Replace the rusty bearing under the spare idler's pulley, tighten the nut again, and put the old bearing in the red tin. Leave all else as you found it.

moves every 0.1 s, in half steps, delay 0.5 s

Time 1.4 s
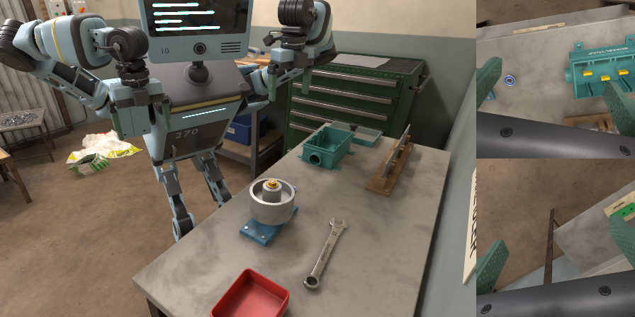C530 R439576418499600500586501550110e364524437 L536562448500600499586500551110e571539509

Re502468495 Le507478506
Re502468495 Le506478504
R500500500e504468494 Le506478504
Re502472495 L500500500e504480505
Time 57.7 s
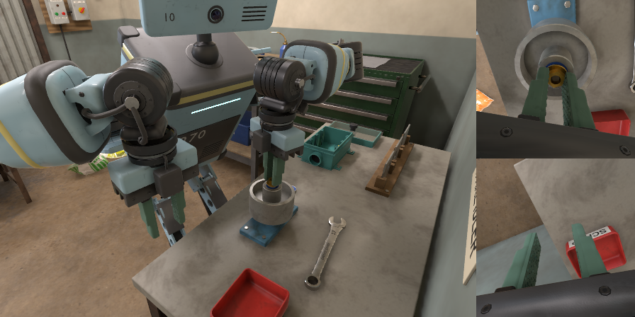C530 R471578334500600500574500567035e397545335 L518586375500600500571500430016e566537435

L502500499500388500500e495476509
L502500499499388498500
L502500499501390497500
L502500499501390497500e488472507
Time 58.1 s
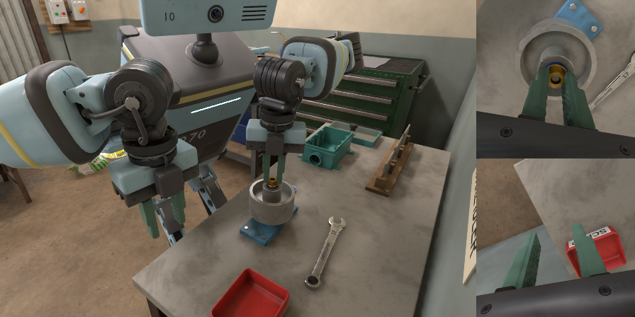C530 R471578334500600500574500567035e397545335 L518586375500600500600500505016e565532437

L502500499499388498500
L502500499499388498500e484468509
L502500499501388497500
L502500499501396497500
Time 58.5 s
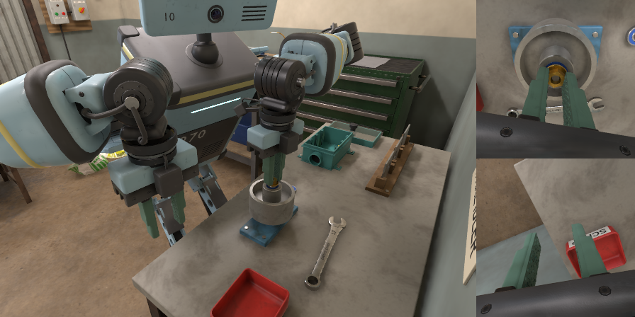C530 R471578334500600500574500567035e397545335 L518586375500600500563500577016e563527438

L502500499500408500500e483472507
L502500499500434500500
L502500499499470498500
hold
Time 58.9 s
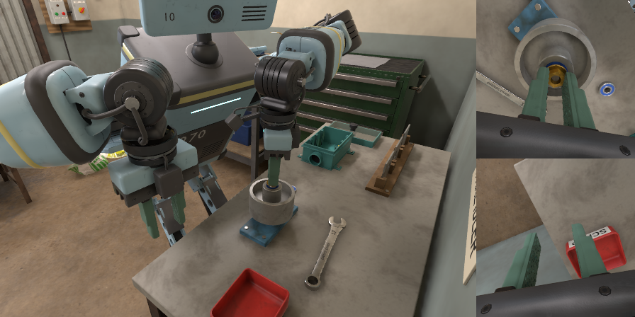C530 R471578334500600500574500567035e397545335 L518586375500600500484500599016e560521439

L502500499500500500500
hold
L502500499500500500511
hold
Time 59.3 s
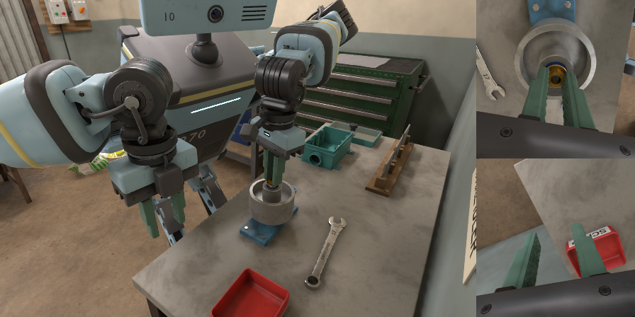C530 R471578334500600500574500567035e397545335 L518586375500600500440500580016e557517440

hold
hold
L498500501500522500500
L498500501500560500500
L500500500500590500500e515524494
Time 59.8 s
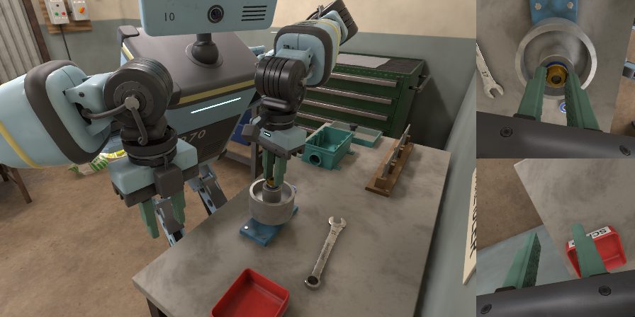C530 R471578334500600500574500567035e397545335 L518585375499600500439500579027e558517440

L500500500500606500500
L500500500500614500500e514528492
L500502500500616500500
L500500500498616501500e512526493
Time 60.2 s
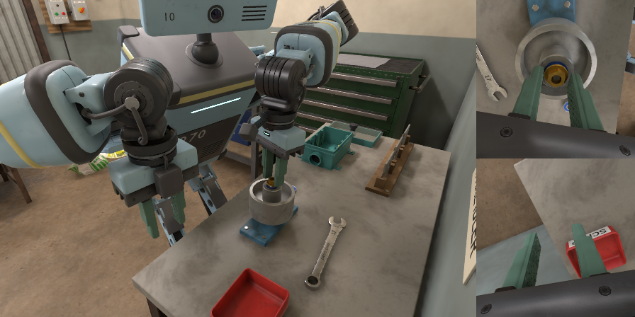C530 R471578334500600500574500567035e397545335 L518585375500600500457500590027e559519440

L500500500500616500500
L500500500500618500500e510526493
L500502500501616502500
L500500500501616502500e506522493
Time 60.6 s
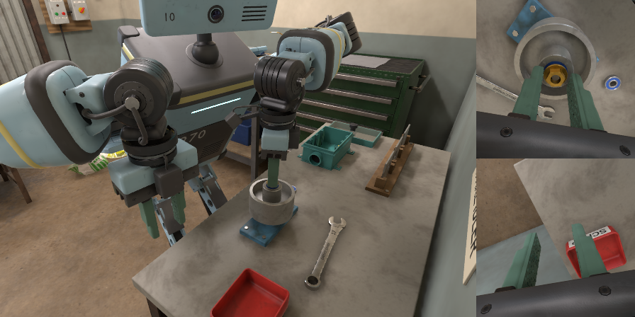C530 R471578334500600500574500567035e397545335 L518585375500600500538500592027e562525438

L500500500500616500500
L500500500500618500500
L500500500500616500500e505520496
L500502500500616500500
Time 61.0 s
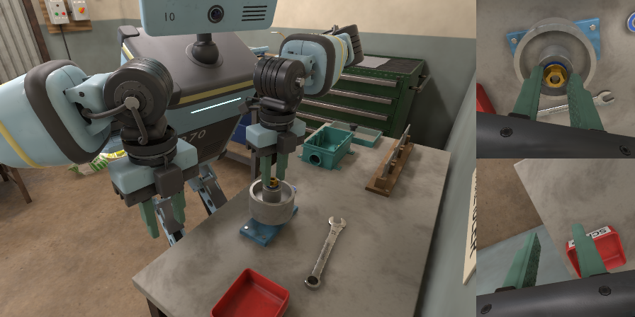C530 R471578334500600499574500567035e397545335 L518585375500600500595500530027e565531437

L498502501500618500500e502518495
L500500500500616500500
L500500500498616501500e502516495
L500500500501610502500
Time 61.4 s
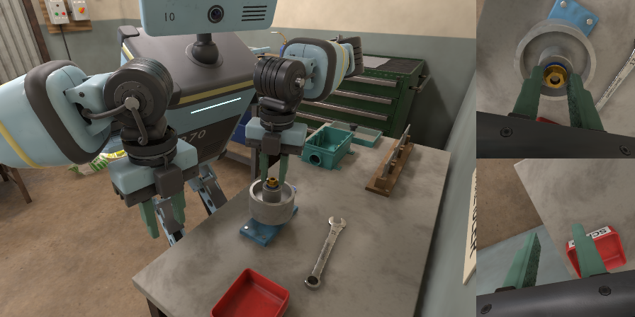C530 R471578334500600500574500567035e397545335 L518585375500600500584500446027e566536436

L500500500500598500500
L500502500500570500481e502508499
L500500500500532500500
L500498500500508500500
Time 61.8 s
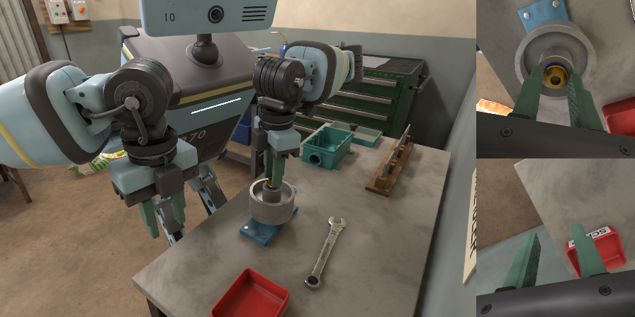C530 R471578334500600500574500567035e397545335 L518586375500600500512500401027e566540435

L500500500
L500500500500480500500
L500498500500444500500
L500498500500412500500e500484506
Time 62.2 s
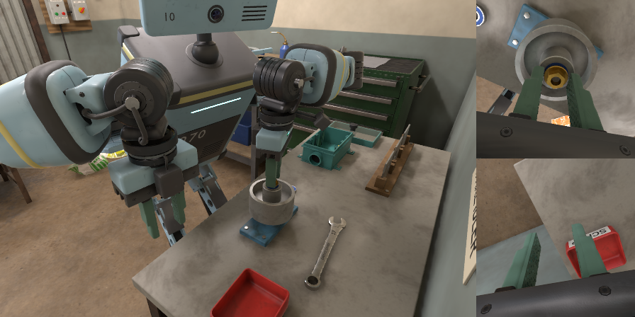C530 R471578334500600500574500567035e397545335 L518586375500600500461500408017e567542434

L500498500500396500500
L500498500500388500500
L500498500500386500500e494478502
L500496500500386500500
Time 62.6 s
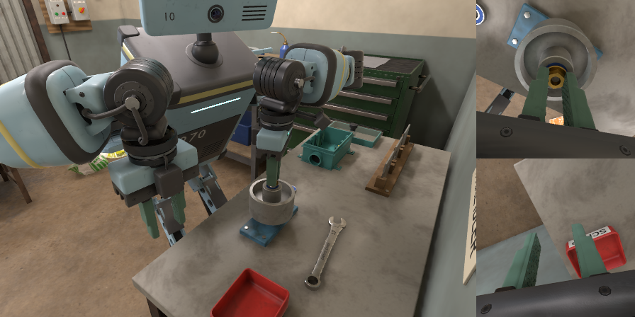C530 R471578334500600500574500567035e397545335 L518586375500600500479500402016e567542434

L500496500500386500500
L500496500502386499500e493476505
L502496499502386499500
L502496499501386497500e492474506
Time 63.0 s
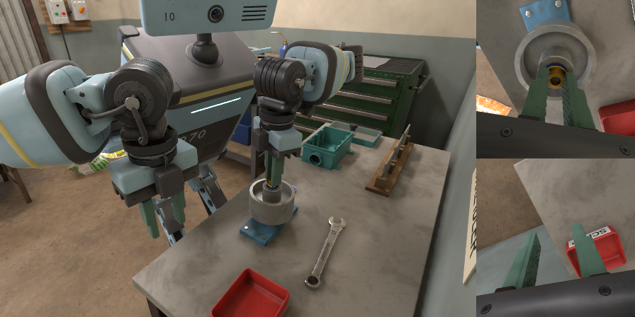C530 R471578334500600500574500567035e397545335 L518586375500600500557500418016e566538435

L502494499499386498500
L502494499499386498500e490472507
L502494499500386500500
L502494499499394498500e488470507
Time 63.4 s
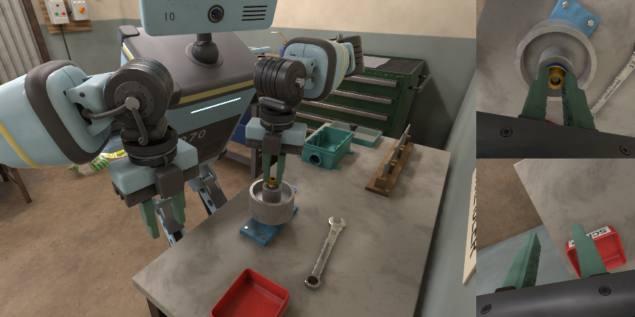C530 R471578334500600500574500567035e397545335 L518586376500600500599500489016e565533436

L502494499501404497500
L502494499500432500500
L502500499500468500500
hold
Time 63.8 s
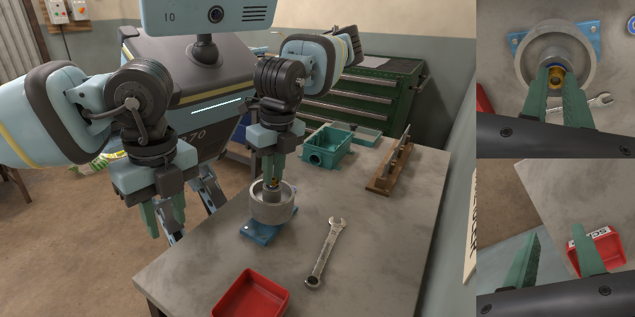C530 R471578334500600500574500567035e397545335 L518586376499600500573500568016e564528438

hold
R514500512500500500519 L503480501
R531500526 L510462509
R550500546e547480493 L536466533e524476537
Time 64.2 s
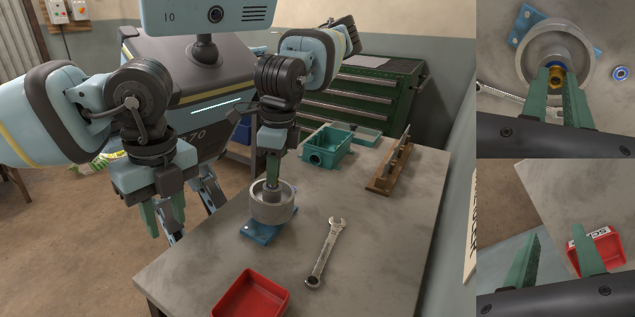C530 R471578334500600500574500567035e397545335 L518585375499600500531500595016e562525439

R564500560e564474492 L561482557e552482561
R575498568e578476493 L576492568e566494574
R576498568502500499500e583478495 L580498571e563502578
R576500566e585480501 L578502571e558504582
